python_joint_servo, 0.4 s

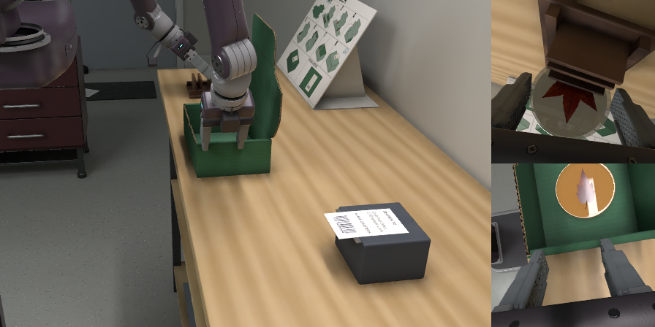R joints 4 46 29 93 63 30 25, 428 -116 85, -1 45 -89, 100 1 0, 61. L joints 47 38 74 45 100 38 -135, 471 434 63, 71 -11 -69, -1 99 -17, 91. Torso joints 860. Base. Camera 245 -1215 571, 19 88 -43, 98 -19 3
right.servo_j([0.077, 0.803, 0.500, 1.623, 1.099, 0.528, 0.432])
right.gripper.move(0.061)
left.servo_j([0.822, 0.671, 1.294, 0.781, 1.743, 0.655, -2.353])
left.gripper.move(0.091)
torso.move(0.860)
base.move(0.000, 0.000, 0.000)

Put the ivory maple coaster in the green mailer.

right.servo_j([0.076, 0.807, 0.500, 1.621, 1.097, 0.526, 0.434])
left.servo_j([0.779, 0.345, 1.367, 1.011, 1.726, 0.616, -2.250])
left.gripper.move(0.081)
